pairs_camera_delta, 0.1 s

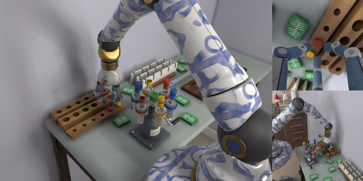R -99 36 941, -4 81 59, -70 -44 56, 29, tips 0 -23 147, 19 12 146, -19 11 147. Base. Camera 653, 5 -81 -58

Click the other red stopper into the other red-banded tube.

position x=+0 y=+2 z=+2 grip=-1 thumb thumb_x=+0 thumb_y=+0 thumb_z=+0 index index_x=+0 index_y=+0 index_z=+0 middle middle_x=+0 middle_y=+0 middle_z=+0 | base forward=+0 left=+0 turn_left=+0.0
